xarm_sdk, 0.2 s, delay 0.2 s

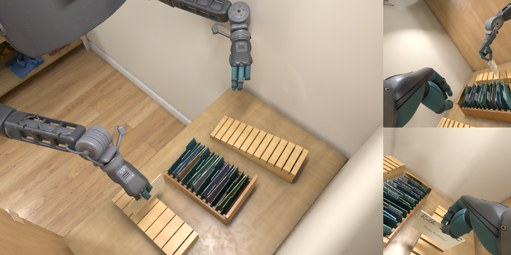R 338 -146 200, 6 1 -100, 100 4 6, 0, tips 15 41 124, 24 53 125, 6 53 125, -10 41 58. L 331 287 292, 35 -37 -86, -60 62 -51, 8, tips 15 -35 124, 24 -58 125, 6 -58 125, -10 -40 66. Base. Camera 693 -222 1063, -40 33 -86, 71 70 -7
right.set_servo_cartesian([337.7, -146.3, 200.3, 176.4, -0.5, 92.5])
right.set_gripper_position(0)
right.move_thumb(15.1, 40.6, 124.0)
right.move_index(23.7, 53.2, 125.4)
right.move_middle(5.8, 53.2, 125.0)
right.move_ring(-9.9, 41.1, 57.8)
left.set_servo_cartesian([331.0, 287.1, 292.1, -149.4, -0.6, -136.0])
left.set_gripper_position(72)
left.move_thumb(14.8, -35.3, 124.1)
left.move_index(23.9, -58.3, 125.0)
left.move_middle(6.4, -58.5, 125.0)
left.move_ring(-9.8, -39.9, 65.7)
base.move(0.0, 0.0, 0.0)

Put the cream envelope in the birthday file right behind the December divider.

right.set_servo_cartesian([407.6, -74.8, 236.1, 176.2, -4.0, 93.3])
right.set_gripper_position(2)
right.move_thumb(16.1, 50.6, 120.5)
right.move_index(22.5, 47.7, 123.4)
right.move_middle(5.4, 48.1, 122.6)
right.move_ring(-9.9, 42.4, 55.7)
left.set_servo_cartesian([331.2, 287.2, 292.6, -149.4, -0.6, -136.0])
left.move_thumb(14.8, -35.1, 124.1)
left.move_index(23.8, -58.0, 124.9)
left.move_middle(6.4, -58.0, 124.9)
left.move_ring(-9.8, -39.9, 65.8)
base.move(-0.2, 0.0, 0.0)
